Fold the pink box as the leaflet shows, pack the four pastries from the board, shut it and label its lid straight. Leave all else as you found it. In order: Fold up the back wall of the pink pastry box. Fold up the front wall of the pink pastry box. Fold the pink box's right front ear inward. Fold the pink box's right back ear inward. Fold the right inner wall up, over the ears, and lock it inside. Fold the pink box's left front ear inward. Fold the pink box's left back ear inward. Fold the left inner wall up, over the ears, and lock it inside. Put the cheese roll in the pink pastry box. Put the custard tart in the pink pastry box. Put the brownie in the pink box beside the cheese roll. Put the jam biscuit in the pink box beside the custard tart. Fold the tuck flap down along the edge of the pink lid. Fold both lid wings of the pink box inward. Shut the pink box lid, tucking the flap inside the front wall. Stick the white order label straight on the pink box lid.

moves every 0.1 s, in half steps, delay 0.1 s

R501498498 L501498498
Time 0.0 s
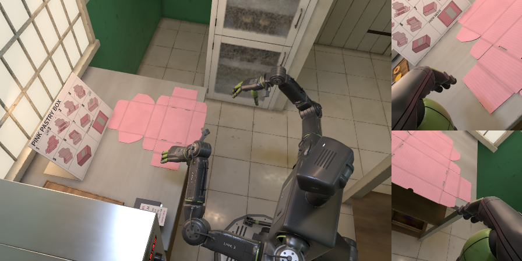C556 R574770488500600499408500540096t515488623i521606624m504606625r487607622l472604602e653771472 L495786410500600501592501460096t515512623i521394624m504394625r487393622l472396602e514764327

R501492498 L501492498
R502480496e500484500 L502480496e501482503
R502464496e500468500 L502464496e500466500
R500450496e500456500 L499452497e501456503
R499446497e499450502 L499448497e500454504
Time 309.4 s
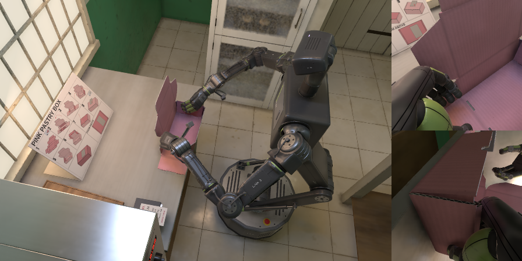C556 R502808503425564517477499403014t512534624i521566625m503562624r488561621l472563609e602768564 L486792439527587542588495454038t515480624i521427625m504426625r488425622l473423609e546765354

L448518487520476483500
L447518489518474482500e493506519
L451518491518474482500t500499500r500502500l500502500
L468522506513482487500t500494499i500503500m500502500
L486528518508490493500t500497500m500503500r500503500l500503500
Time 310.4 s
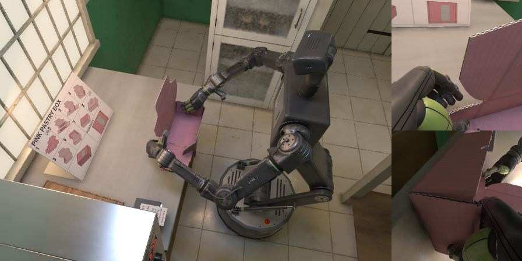C556 R502808503425564517477499403014t513535623i521566625m504562624r488561621l472563609e602768564 L472804445528570566596484476026t515472623i521432625m504430625r488430622l473427609e545772364

Lt500504501i500499500m500501500
hold
hold
hold
hold
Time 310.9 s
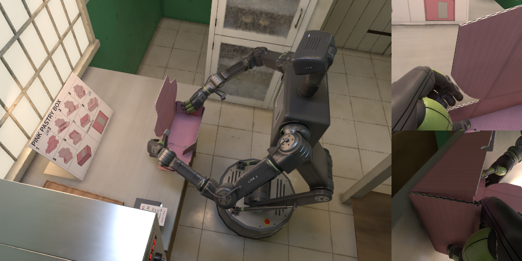C556 R502808503425564517477499403014t513535623i521566625m504562623r488561621l472563609e602768564 L472805446528570566596484476029t515475625i521431625m504431625r488430622l473428609e545772364

L502496496
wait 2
Rt502531486
hold
Li500499500
Lt500507501i500490500m500496500r500499500
Lt498527500i500470497m500479500r499489501l499496500
Lt499544493i500452489m500460495r499471498l498484498
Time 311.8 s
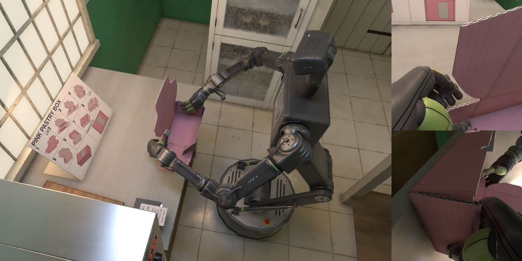C556 R502808503425564517477499403014t513535624i521566625m504562623r488561621l472563609e602768564 L472805445528570566596484476048t515485626i521419625m504424625r488427622l473427609e545772364

Lt500548485i500457486m500454489r500453489l495462488
Lt501535482i500469484m500463485r501457486l495460482
Lt498518487r501473488l499470481
Lt500506493m500489492r500487493l502486488
Lt501502497r500492494l502491490
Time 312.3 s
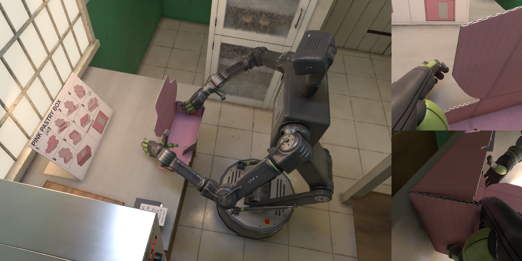C556 R502808503425564517477499403014t513535624i521566625m504562623r488561621l472563609e602768564 L472805445528570566596484476096t514535607i521371607m504373610r488374608l469380589e545772364

L503498499502502501500m500497498r500495496
L507492495511510505500
L514486489521516508500
L516484486524520510500
L515484488524522510500
